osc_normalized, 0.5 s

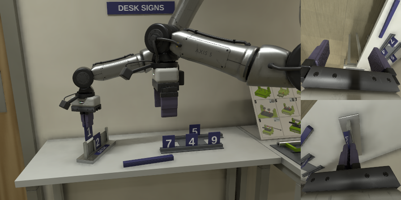R 521 -219 143, 0 -1 -100, 91 -41 0, 3. L 277 59 260, 0 0 -100, 0 -100 0, 94. Base. Camera 388 650 413, -12 -97 -22, -99 13 -3

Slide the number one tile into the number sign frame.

[0.001, 0.011, -0.149, 0.000, 0.000, 0.000, 1.00, 0.000, 0.000, 0.000, 0.000, 0.000, 0.000, -1.00, 0.000, 0.000, 0.000]
